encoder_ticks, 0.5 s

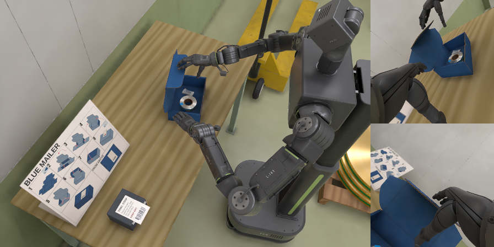R joints 16 46 -32 123 3 -47 50, 542 -177 224, 55 15 -82, 81 14 57, 81, tips 13 -12 103, 18 90 104, 3 97 103, -10 90 101, -23 85 87. L joints 40 44 -62 111 45 -44 14, 495 70 140, 14 -15 -98, -66 72 -21, 81, tips 13 31 89, 17 -110 90, 3 -110 91, -11 -111 88, -25 -104 72. Torso joints 810. Base. Camera 361 818 1328, 11 -54 -83, -98 -20 1
2225,2576,1685,3450,2077,1518,2622,81,13,-12,103,18,90,104,3,97,103,-10,90,101,-23,85,87,2508,2554,1344,3310,2558,1547,2207,81,13,31,89,17,-110,90,3,-110,91,-11,-111,88,-25,-104,72,810,0,0,2048

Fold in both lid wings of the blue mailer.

2328,2912,1653,3386,2647,1651,2351,81,10,-31,89,18,111,89,4,111,90,-10,111,88,-26,105,69,2485,2496,1375,3248,2452,1517,2305,81,13,31,89,17,-110,90,3,-110,91,-11,-111,88,-26,-105,69,810,0,0,2048
